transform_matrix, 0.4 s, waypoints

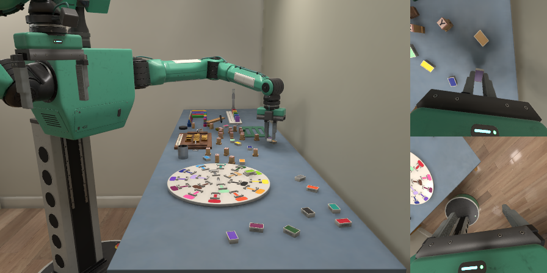R 451 -361 310, 0 0 -100, 0 -100 0, 110. L 584 496 53, 0 0 -100, 100 8 0, 19. Base. Camera 1021 -722 387, -51 82 -25, 85 53 -1
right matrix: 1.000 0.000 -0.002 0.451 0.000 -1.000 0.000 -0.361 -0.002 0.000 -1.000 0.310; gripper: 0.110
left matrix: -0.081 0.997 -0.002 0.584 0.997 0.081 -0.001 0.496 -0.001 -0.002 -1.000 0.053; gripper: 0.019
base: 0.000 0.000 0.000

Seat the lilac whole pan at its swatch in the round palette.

right matrix: 1.000 0.000 -0.001 0.451 0.000 -1.000 0.001 -0.362 -0.001 -0.001 -1.000 0.310
left matrix: 0.209 0.978 -0.002 0.574 0.978 -0.209 -0.006 0.409 -0.006 -0.001 -1.000 0.081; gripper: 0.013
